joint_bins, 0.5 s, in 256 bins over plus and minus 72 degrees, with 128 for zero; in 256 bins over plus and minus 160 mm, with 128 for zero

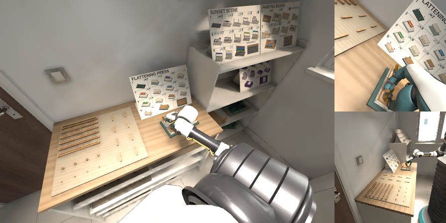R joints -13 39 117 24 -64 27, 399 -373 78, 0 3 -100, 99 -13 0, 17, tips 3 31 124, 24 60 125, 10 67 127, -10 40 65, -22 40 58. Torso joints 424. Base. Head -40 46. Camera 54 -54 708, 53 -44 -72, -64 -77 0

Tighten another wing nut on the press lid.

126 134 128 139 134 119 37 126 127 128 128 130 128 129 129 128 128 128 129 128 127 129 128 128 128 128 128 128
